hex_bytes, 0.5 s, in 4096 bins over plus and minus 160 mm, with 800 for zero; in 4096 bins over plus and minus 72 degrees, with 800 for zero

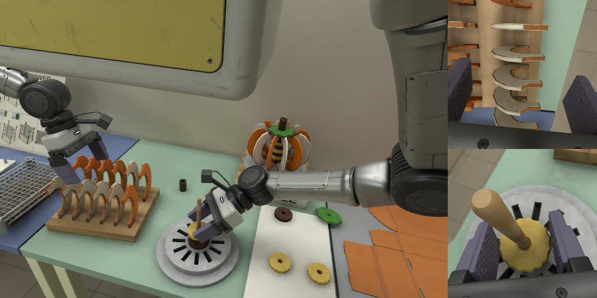R -33 490 448, -79 57 -25, -30 0 95, 52. L -308 381 520, 33 94 -9, -26 0 -97, 94. Base. Camera 577, 3 52 86, 100 -6 0

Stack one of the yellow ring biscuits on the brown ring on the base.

7607FD8728008008008D9800800800800800800000800800800
